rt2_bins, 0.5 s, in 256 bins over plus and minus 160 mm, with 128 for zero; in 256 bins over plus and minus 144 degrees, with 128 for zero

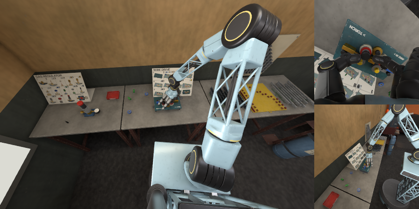R 611 115 960, 0 0 -100, -61 79 0, 30, tips 0 -27 158, 30 124 157, 0 25 160, -30 125 157. Base. Camera 11 209 1769, 56 4 -83, 7 -100 0

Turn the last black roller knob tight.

0 128 127 128 128 128 161 205 128 128 128 128 128 128 128 128 128 128 128 128 128 128 128
